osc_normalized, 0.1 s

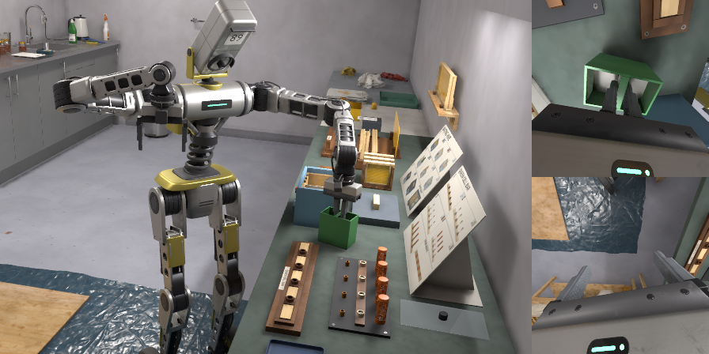R 330 -300 328, 0 0 -100, 49 87 0, 110. L 540 217 89, 0 0 -100, -92 -40 0, 12. Base. Camera 1759 -954 810, -77 55 -34, 56 82 6

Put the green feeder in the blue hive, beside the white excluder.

[0.000, 0.000, 0.000, 0.000, 0.000, 0.000, -1.00, 0.002, -0.001, 0.083, 0.000, 0.000, 0.000, 1.00, 0.000, 0.000, 0.000]
